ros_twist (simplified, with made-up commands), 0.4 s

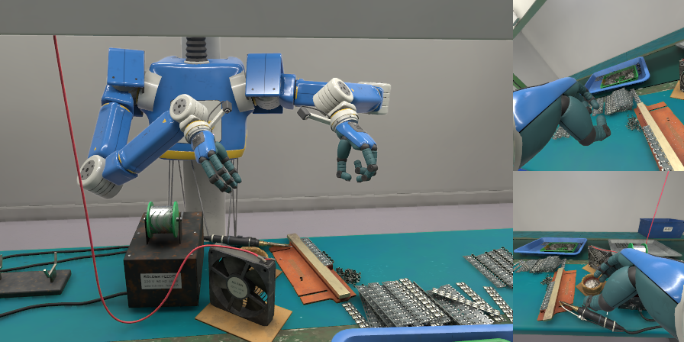R 545 125 155, 24 64 -73, 97 -23 11, 42, tips 15 18 124, 21 75 125, 4 75 125. L 599 380 171, 35 -10 -93, -80 -54 -24, 8, tips 17 -31 106, 18 -63 107, 6 -44 74. Base. Camera 1410 140 503, -94 4 -35, 4 100 2

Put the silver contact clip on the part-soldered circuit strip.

right_twist: {linear: {x: 0.002, y: 0.018, z: -0.112}, angular: {x: -0.16, y: -0.03, z: -0.20}}
right_gripper: {position: 0.042}
right_thumb: {thumb_x: 0.000, thumb_y: 0.000, thumb_z: 0.000}
right_index: {index_x: 0.000, index_y: 0.000, index_z: 0.000}
right_middle: {middle_x: 0.000, middle_y: 0.000, middle_z: 0.000}
left_twist: {linear: {x: 0.090, y: -0.058, z: -0.134}, angular: {x: 0.34, y: 0.32, z: -0.50}}
left_gripper: {position: 0.008}
left_thumb: {thumb_x: 0.000, thumb_y: 0.000, thumb_z: 0.000}
left_index: {index_x: 0.000, index_y: 0.000, index_z: 0.000}
left_middle: {middle_x: 0.000, middle_y: 0.000, middle_z: 0.000}
cmd_vel: {linear: {x: 0.000, y: 0.000}, angular: {z: 0.000}}
